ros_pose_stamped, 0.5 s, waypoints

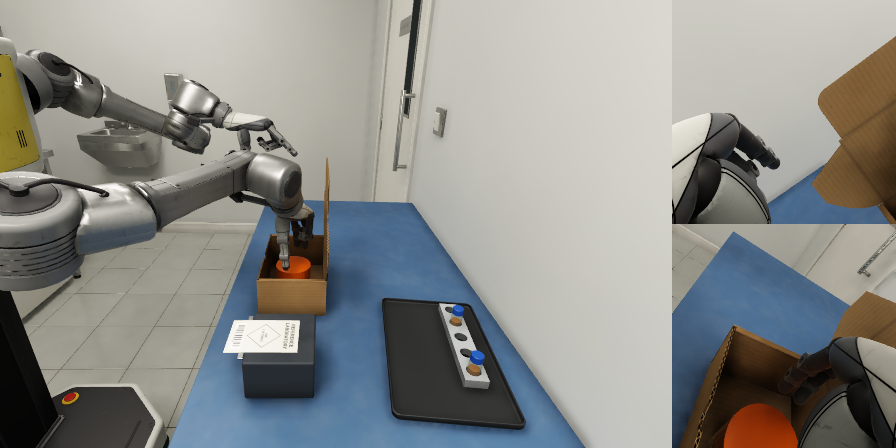R 702 -3 96, 1 0 -100, 32 95 0, 89, tips 10 -2 133, 27 104 135, 7 103 135, -11 44 64. L 639 173 264, 42 0 -91, -91 0 -42, 73, tips 9 10 133, 17 -112 134, 7 -47 80, -11 -43 71. Base. Camera 750 -716 480, 6 91 -40, 100 -5 4
right_pose: {position: {x: 0.7016, y: -0.0031, z: 0.0960}, orientation: {x: 0.161, y: 0.987, z: -0.002, w: 0.004}}
right_gripper: {position: 0.0893}
right_thumb: {thumb_x: 0.0100, thumb_y: -0.0019, thumb_z: 0.1333}
right_index: {index_x: 0.0268, index_y: 0.1039, index_z: 0.1352}
right_middle: {middle_x: 0.0066, middle_y: 0.1033, middle_z: 0.1350}
right_ring: {ring_x: -0.0106, ring_y: 0.0441, ring_z: 0.0642}
left_pose: {position: {x: 0.6390, y: 0.1733, z: 0.2639}, orientation: {x: -0.691, y: 0.689, z: -0.153, w: 0.153}}
left_gripper: {position: 0.0734}
left_thumb: {thumb_x: 0.0087, thumb_y: 0.0103, thumb_z: 0.1329}
left_index: {index_x: 0.0167, index_y: -0.1116, index_z: 0.1345}
left_middle: {middle_x: 0.0070, middle_y: -0.0471, middle_z: 0.0797}
left_ring: {ring_x: -0.0108, ring_y: -0.0433, ring_z: 0.0711}
base: {forward: 0.0000, left: 0.0000, turn_left: 0.000}

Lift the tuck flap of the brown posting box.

right_pose: {position: {x: 0.6443, y: -0.0741, z: 0.1154}, orientation: {x: 0.265, y: 0.959, z: 0.088, w: 0.038}}
right_gripper: {position: 0.0907}
right_thumb: {thumb_x: 0.0098, thumb_y: -0.0023, thumb_z: 0.1337}
right_index: {index_x: 0.0258, index_y: 0.1053, index_z: 0.1351}
right_middle: {middle_x: 0.0066, middle_y: 0.1043, middle_z: 0.1350}
right_ring: {ring_x: -0.0106, ring_y: 0.0431, ring_z: 0.0702}
left_pose: {position: {x: 0.6545, y: 0.0545, z: 0.2746}, orientation: {x: -0.691, y: 0.690, z: -0.153, w: 0.153}}
left_gripper: {position: 0.0737}
left_thumb: {thumb_x: 0.0091, thumb_y: 0.0104, thumb_z: 0.1326}
left_index: {index_x: 0.0167, index_y: -0.1118, index_z: 0.1344}
left_middle: {middle_x: 0.0070, middle_y: -0.0470, middle_z: 0.0793}
left_ring: {ring_x: -0.0108, ring_y: -0.0430, ring_z: 0.0708}
base: {forward: -0.0001, left: 0.0000, turn_left: 0.000}
